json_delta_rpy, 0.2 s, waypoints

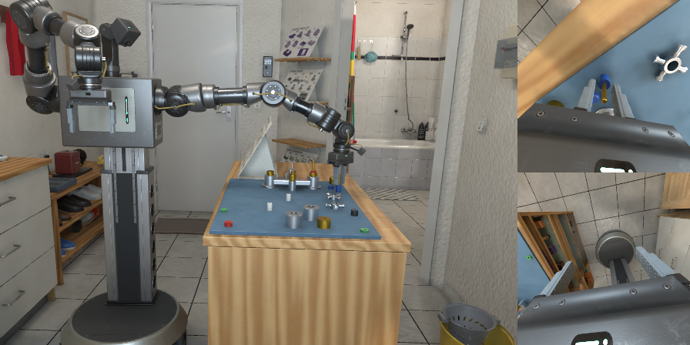R 453 61 1144, 0 0 -100, 0 -100 0, 110. L 122 915 917, 0 -1 -100, 64 -77 0, 30. Base. Camera 1725 524 1292, -98 4 -21, 3 100 3

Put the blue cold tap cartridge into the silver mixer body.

{"right": {"position": {"x": 0.1, "y": -0.4, "z": 0.0}}, "left": {"position": {"x": 1.1, "y": -0.1, "z": -2.1}, "rotation": {"roll": 0.2, "pitch": -0.1, "yaw": 0.0}}, "base": {"forward": 0.0, "left": -0.1, "turn_left": 0.0}}
